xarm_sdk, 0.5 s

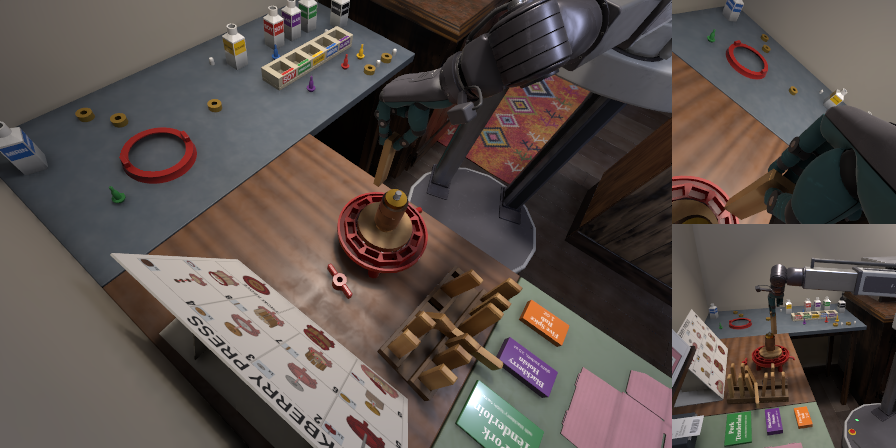R 592 -451 262, 1 0 -100, -33 -94 -1, 8, tips 15 36 122, 23 58 122, 6 58 122, -8 28 71, -16 30 62. Base. Camera 1023 -443 641, -53 -9 -85, -33 94 10
arm.set_servo_cartesian([592.3, -450.8, 262.2, -179.5, -0.7, -19.2])
arm.set_gripper_position(69)
arm.move_thumb(15.1, 35.6, 121.5)
arm.move_index(23.3, 58.1, 122.0)
arm.move_middle(5.9, 58.3, 122.5)
arm.move_ring(-7.9, 28.3, 70.7)
arm.move_little(-16.0, 29.7, 62.3)
base.move(0.0, 0.0, 0.0)

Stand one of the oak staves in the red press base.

arm.set_servo_cartesian([592.2, -465.2, 192.6, -179.8, -0.5, -35.4])
arm.set_gripper_position(0)
arm.move_thumb(18.2, 57.4, 111.7)
arm.move_index(21.9, 48.6, 119.1)
arm.move_middle(5.3, 46.9, 116.9)
arm.move_ring(-8.1, 28.1, 68.3)
arm.move_little(-15.3, 29.9, 64.0)
base.move(-0.2, 0.2, 0.0)
